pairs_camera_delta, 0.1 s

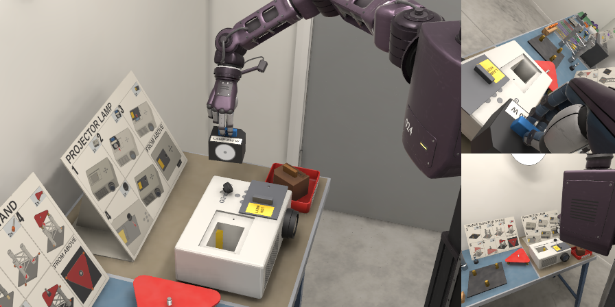R -7 -58 1656, -2 82 57, -19 56 -81, 3, tips 13 31 104, 21 47 105, 5 47 105, -8 34 48, -18 35 43. Base. Camera 1926, 2 -82 -57

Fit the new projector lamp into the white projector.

position x=-1 y=+28 z=-41 rotation rx=+0.3 ry=-14.8 rz=-10.2 grip=-3 thumb thumb_x=+6 thumb_y=+39 thumb_z=-27 index index_x=-6 index_y=-24 index_z=-13 middle middle_x=-2 middle_y=-22 middle_z=-14 ring ring_x=+0 ring_y=+0 ring_z=-1 little little_x=+0 little_y=-1 little_z=+0
